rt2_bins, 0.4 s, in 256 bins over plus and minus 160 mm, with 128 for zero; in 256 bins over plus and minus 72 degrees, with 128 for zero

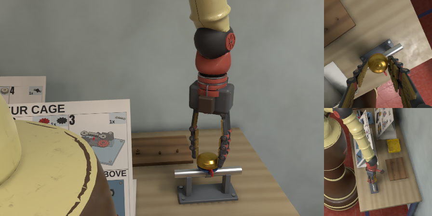R 504 -168 127, 0 0 -100, -3 -100 0, 54. Camera -101 -314 516, 84 37 -40, 40 -92 -2

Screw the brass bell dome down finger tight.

0 128 128 128 128 128 127 123
